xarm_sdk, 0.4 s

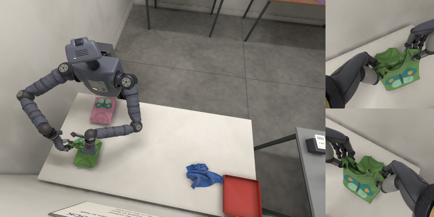R 529 -128 179, -29 31 -90, 96 13 -26, 4, tips 15 39 123, 21 58 125, 4 58 125, -12 53 121, -28 55 109. L 522 -4 179, -25 -35 -90, -97 1 26, 4, tips 15 -39 123, 21 -58 125, 4 -58 125, -12 -54 122, -28 -56 110. Base. Camera 622 565 1298, -41 -7 -91, -19 98 1
right.set_servo_cartesian([529.5, -127.6, 178.7, -163.9, -19.8, 92.3])
right.set_gripper_position(35)
right.move_thumb(15.4, 39.4, 123.3)
right.move_index(21.2, 58.3, 125.3)
right.move_middle(3.7, 58.5, 124.8)
right.move_ring(-12.2, 53.1, 121.3)
right.move_little(-27.5, 55.4, 109.4)
left.set_servo_cartesian([521.8, -3.6, 178.7, 164.0, -20.1, -85.0])
left.set_gripper_position(34)
left.move_thumb(14.8, -39.4, 123.0)
left.move_index(21.2, -58.3, 125.1)
left.move_middle(3.9, -58.2, 124.7)
left.move_ring(-12.5, -53.9, 121.6)
left.move_little(-27.8, -55.5, 109.5)
base.move(0.0, 0.0, 0.0)

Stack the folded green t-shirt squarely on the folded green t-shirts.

right.set_servo_cartesian([555.4, -125.8, 163.9, -157.6, -19.8, 91.0])
right.set_gripper_position(0)
right.move_thumb(16.5, 50.5, 119.2)
right.move_index(20.3, 52.6, 123.0)
right.move_middle(3.9, 55.4, 123.6)
right.move_ring(-12.2, 53.0, 121.3)
right.move_little(-27.5, 55.3, 109.4)
left.set_servo_cartesian([545.7, -3.0, 163.1, 157.5, -19.6, -81.9])
left.set_gripper_position(0)
left.move_thumb(16.8, -49.8, 119.1)
left.move_index(20.7, -51.7, 122.9)
left.move_middle(4.2, -56.1, 123.6)
left.move_ring(-12.5, -54.6, 121.6)
